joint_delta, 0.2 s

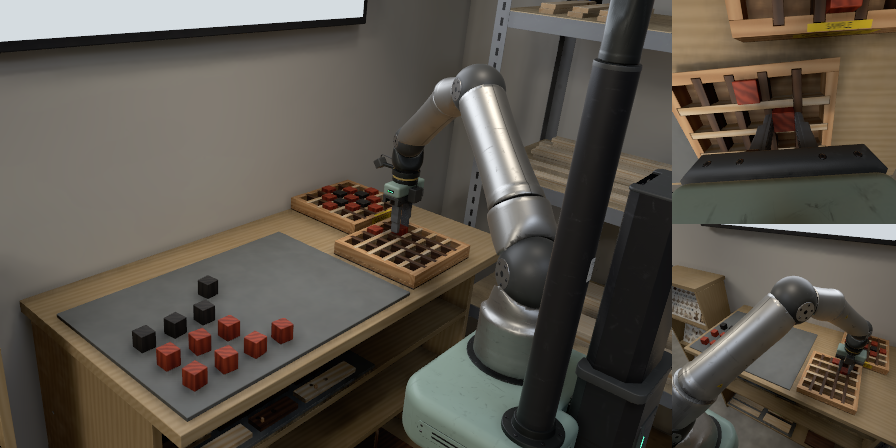R joints 37 49 4 79 -4 52 -33, 549 -350 855, 0 0 -100, 2 -100 0, 30. Torso joints 499. Camera -338 930 1530, 60 -69 -40, -74 -67 6

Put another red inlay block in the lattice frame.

R500503500501500496500471
